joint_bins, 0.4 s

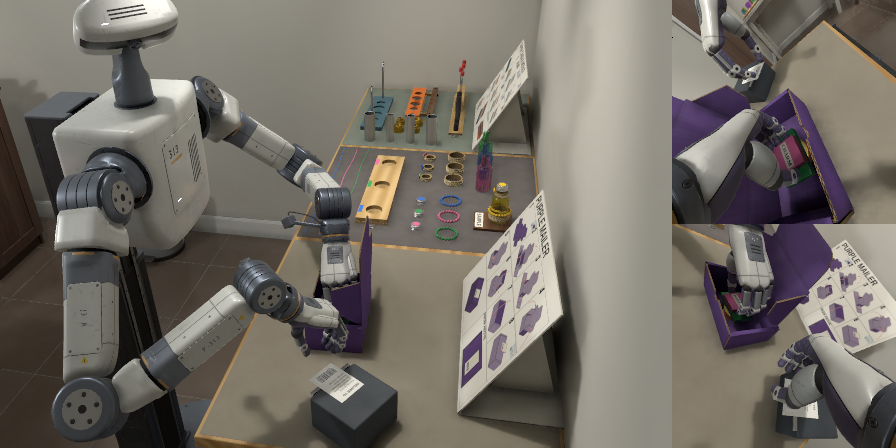R joints 12 46 -20 130 52 -76 2, 429 -185 929, 0 0 -100, 73 68 0, 28, tips 15 25 125, 21 70 126, 4 68 126, -13 70 122, -27 70 109. L joints 36 33 -59 114 55 -66 -18, 423 15 871, 8 2 -100, -18 98 1, 46, tips 15 -14 125, 21 -75 126, 4 -74 126, -12 -73 122, -27 -69 109. Torso joints 741. Base. Camera 674 -1061 1765, -19 83 -53, 98 20 -3

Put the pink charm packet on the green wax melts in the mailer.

128 128 128 128 128 128 128 50 129 131 128 128 126 127 128 126 127 128 127 128 128 128 128 128 128 128 128 128 128 128 184 128 135 128 128 118 128 128 117 128 128 118 128 128 115 128 128 128 128 128
